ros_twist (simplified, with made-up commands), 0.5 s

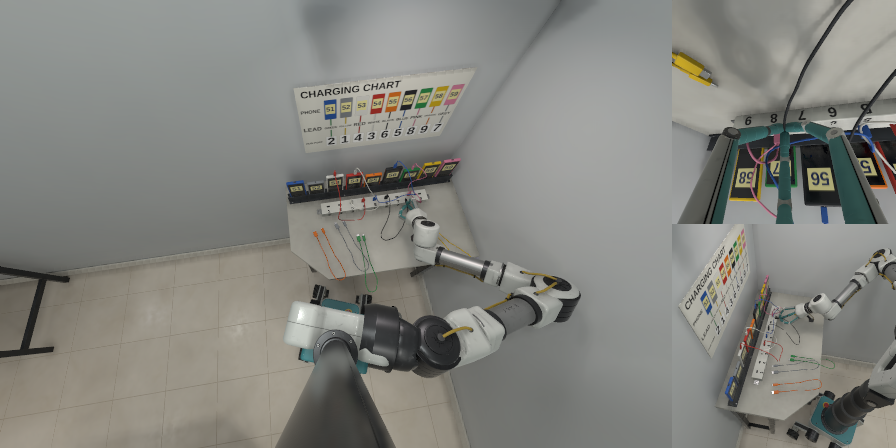R 573 -214 56, 69 10 -72, 24 91 35, 1, tips 0 -6 200, 7 4 200, -6 5 201. Base. Camera 36 1 1079, 35 8 -93, 20 -98 -1

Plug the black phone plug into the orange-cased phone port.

twist: {linear: {x: -0.011, y: -0.002, z: 0.010}, angular: {x: -0.03, y: 0.18, z: 0.00}}
gripper: {position: 0.000}
thumb: {thumb_x: 0.000, thumb_y: 0.001, thumb_z: 0.000}
index: {index_x: 0.000, index_y: 0.000, index_z: 0.000}
middle: {middle_x: -0.002, middle_y: 0.000, middle_z: 0.000}
cmd_vel: {linear: {x: 0.000, y: 0.000}, angular: {z: 0.000}}
